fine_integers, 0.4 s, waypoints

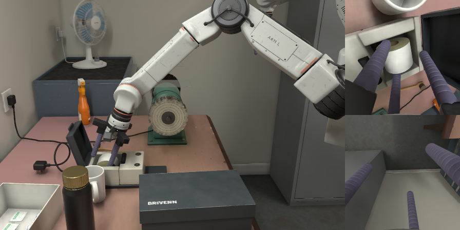R 626 -382 336, 0 0 -100, 0 100 0, 116. L 671 586 82, 26 27 -93, 66 66 37, 66. Camera -171 1178 605, 63 -70 -34, -74 -67 0
62597,-38159,33649,2,-31399,22,11600,67115,58554,8217,11274,27249,5295,6646

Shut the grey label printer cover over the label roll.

62553,-38196,33637,2,-31410,11,11600,66372,57887,14217,11279,27264,5241,10646
